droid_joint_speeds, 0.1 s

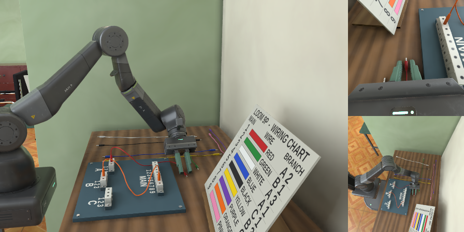R joints -21 61 81 -51 67 -40, 624 2 18, 6 -74 -67, -100 -8 0, 19. Torso joints 398. Base. Camera 428 -1018 479, 15 96 -25, 99 -16 -1

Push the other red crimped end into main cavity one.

[0.00, 0.00, 0.00, 0.00, 0.00, 0.00, 0.82, 0.000, 0.000, 0.000, 0.00]
